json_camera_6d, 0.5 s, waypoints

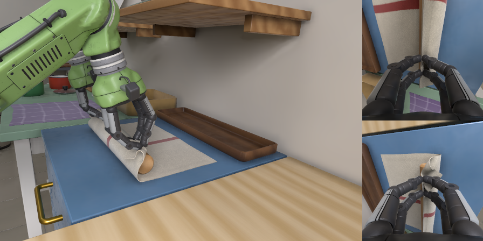R -90 40 522, 23 87 43, -80 42 -42, 0, tips 17 -5 146, 18 8 146, -18 9 147, -18 -5 147. L -216 -18 705, 23 87 43, -81 42 -42, 0, tips 19 5 147, 18 -8 147, -18 -6 147, -18 7 147. Base. Camera 1049, 4 -96 -28
{"right": {"position": [-0.090, 0.040, 0.522], "rotation": [0.549, 0.247, -0.799, -0.803, 0.421, -0.422], "gripper": 0.000, "thumb": [0.017, -0.005, 0.146], "index": [0.018, 0.008, 0.146], "middle": [-0.018, 0.009, 0.147], "ring": [-0.018, -0.005, 0.147]}, "left": {"position": [-0.216, -0.018, 0.705], "rotation": [0.546, 0.254, -0.798, -0.806, 0.420, -0.418], "gripper": 0.000, "thumb": [0.019, 0.005, 0.147], "index": [0.018, -0.008, 0.147], "middle": [-0.018, -0.006, 0.147], "ring": [-0.018, 0.007, 0.147]}, "base": [0.000, 0.000, 0.000]}

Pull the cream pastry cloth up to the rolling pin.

{"right": {"position": [-0.063, 0.044, 0.540], "rotation": [0.542, 0.249, -0.803, -0.795, 0.460, -0.395], "gripper": 0.000, "thumb": [0.019, 0.018, 0.131], "index": [0.018, -0.025, 0.124], "middle": [-0.018, -0.029, 0.122], "ring": [-0.018, 0.031, 0.122]}, "left": {"position": [-0.189, -0.014, 0.725], "rotation": [0.545, 0.258, -0.798, -0.796, 0.459, -0.396], "gripper": 0.000, "thumb": [0.019, -0.022, 0.130], "index": [0.018, 0.029, 0.121], "middle": [-0.018, 0.031, 0.122], "ring": [-0.018, -0.030, 0.121]}, "base": [0.000, 0.000, 0.000]}
